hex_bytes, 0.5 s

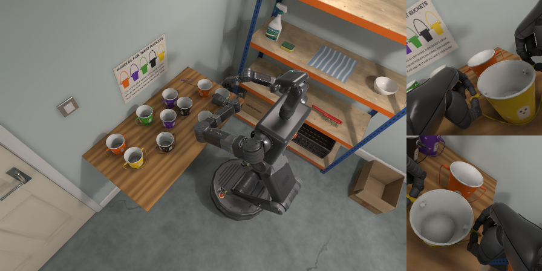R 261 1273 1174, -8 99 -10, -80 0 60, 0, tips 18 37 105, 19 56 108, 7 45 62, -10 43 56, -22 42 51. L 175 1269 1062, -17 90 39, 74 38 -55, 0, tips 18 -36 107, 19 -54 108, 7 -45 63, -10 -43 56, -22 -42 51. Base. Camera 2143, 6 85 52, 100 -7 0

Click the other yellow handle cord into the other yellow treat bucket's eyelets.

8167FF7F57F7805855FFB8018327EB80B7D27DD80080080080080080080080080080F8007FC8107DB7B2FF78127D97E480F8257CF800800800800800800800800800800800800
